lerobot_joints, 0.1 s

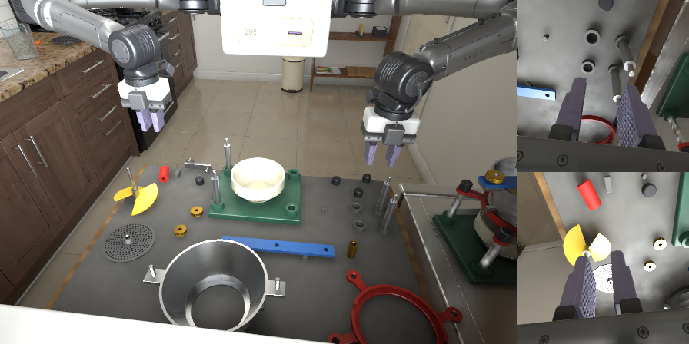R joints 96 61 -107 130 -96 79 -110, 390 -257 199, 0 0 -100, 0 100 0, 19. L joints 97 56 -113 121 84 -73 66, 431 257 174, 1 0 -100, 0 100 0, 34. Torso joints 417. Base. Camera 1001 64 549, -79 -9 -61, -12 99 0
{"right_j1.pos": 96.0, "right_j2.pos": 60.5, "right_j3.pos": -107.4, "right_j4.pos": 130.1, "right_j5.pos": -95.7, "right_j6.pos": 78.8, "right_j7.pos": -110.2, "right_grip.pos": 20, "left_j1.pos": 97.3, "left_j2.pos": 55.7, "left_j3.pos": -113.1, "left_j4.pos": 121.5, "left_j5.pos": 84.2, "left_j6.pos": -73.2, "left_j7.pos": 65.8, "left_grip.pos": 36, "t1.pos": 417.5, "forward.pos": 0.0, "left.pos": 0.0, "turn_left.pos": 0.0}

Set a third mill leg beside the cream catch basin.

{"right_j1.pos": 96.0, "right_j2.pos": 60.5, "right_j3.pos": -107.4, "right_j4.pos": 130.1, "right_j5.pos": -95.7, "right_j6.pos": 78.9, "right_j7.pos": -110.3, "right_grip.pos": 20, "left_j1.pos": 95.7, "left_j2.pos": 59.9, "left_j3.pos": -114.1, "left_j4.pos": 120.9, "left_j5.pos": 82.2, "left_j6.pos": -72.2, "left_j7.pos": 61.7, "left_grip.pos": 36, "t1.pos": 417.4, "forward.pos": -0.1, "left.pos": 0.0, "turn_left.pos": 0.0}
